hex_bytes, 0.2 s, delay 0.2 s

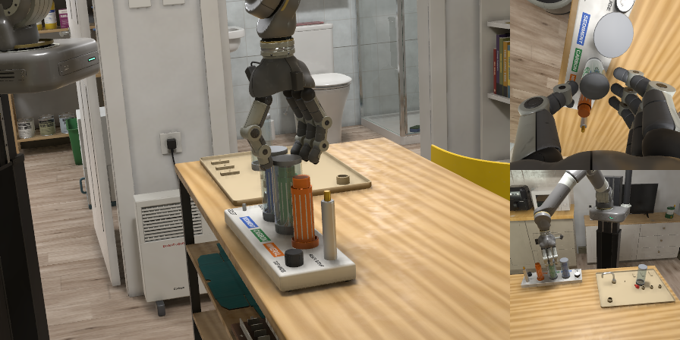R 30 355 1487, 1 100 1, 87 -2 50, 59, tips 0 -42 176, 30 40 178, 0 40 178, -30 39 178. Base. Camera 534, -2 25 97, 100 7 0

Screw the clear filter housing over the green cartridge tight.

8047FD8058047FA85EC368008107ED80082F7F38008337F480082A7F6800800800
